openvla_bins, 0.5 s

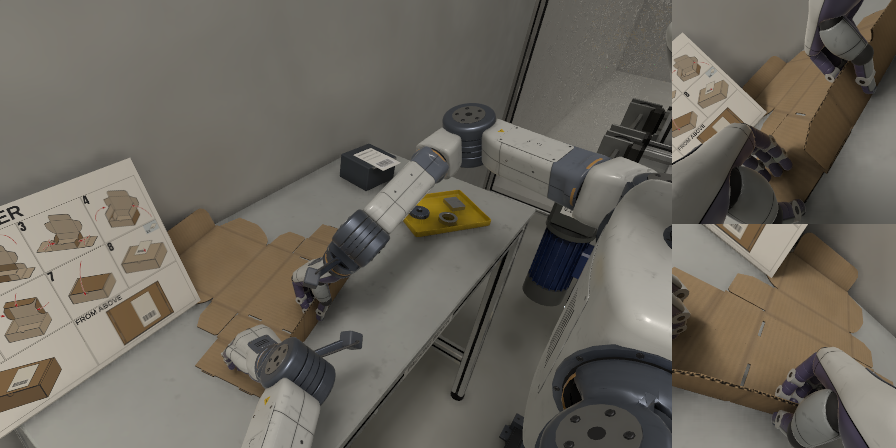R -41 170 890, 5 87 49, -78 -27 57, 0, tips 12 36 123, 21 46 122, 3 52 123, -12 55 121, -29 57 110. L -124 244 778, -18 68 71, 53 68 -51, 34, tips 16 -21 125, 21 -69 125, 4 -69 125, -13 -70 122, -27 -72 109. Base. Camera 675, 7 -82 -57

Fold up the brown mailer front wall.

127 127 129 127 130 129 0 128 128 128 129 130 130 128 128 129 128 129 129 128 128 128 127 127 130 128 128 128 52 128 128 128 128 128 128 128 128 128 128 128 128 128 128 128 128 128 128
